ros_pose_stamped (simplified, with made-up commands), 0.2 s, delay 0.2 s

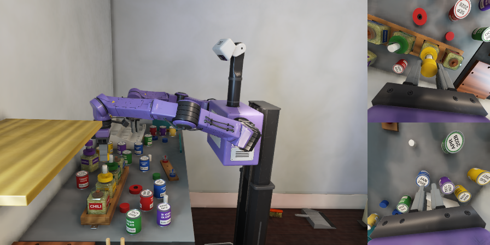R 534 -321 157, 0 0 -100, 90 44 0, 16. L 640 187 205, 0 -1 -100, -6 100 -1, 38. Base. Camera 476 1222 627, -15 -95 -26, -99 14 4
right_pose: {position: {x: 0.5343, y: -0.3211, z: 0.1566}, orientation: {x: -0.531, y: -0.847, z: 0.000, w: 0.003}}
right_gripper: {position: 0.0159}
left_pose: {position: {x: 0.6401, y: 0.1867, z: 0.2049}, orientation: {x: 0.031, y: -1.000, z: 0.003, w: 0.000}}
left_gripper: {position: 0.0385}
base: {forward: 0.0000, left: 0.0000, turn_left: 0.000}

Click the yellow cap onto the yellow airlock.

right_pose: {position: {x: 0.5346, y: -0.3212, z: 0.1564}, orientation: {x: -0.531, y: -0.847, z: 0.001, w: 0.003}}
left_pose: {position: {x: 0.6406, y: 0.1873, z: 0.1849}, orientation: {x: 0.031, y: -1.000, z: 0.003, w: 0.000}}
left_gripper: {position: 0.0285}
